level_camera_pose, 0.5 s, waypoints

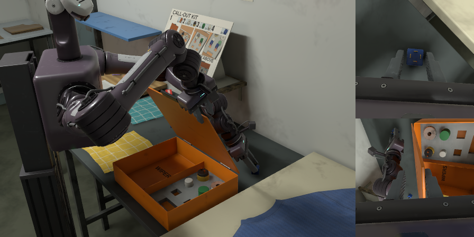R 53 530 1062, 23 90 38, -74 41 -53, 32. L 239 836 1232, 57 82 -11, -19 0 -98, 37. Base. Camera 1646, -2 45 89, 100 6 0
R513632516523590538426541447032 L560709558557582489481500402037 B500500500

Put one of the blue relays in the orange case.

L560709558556582490481500402028
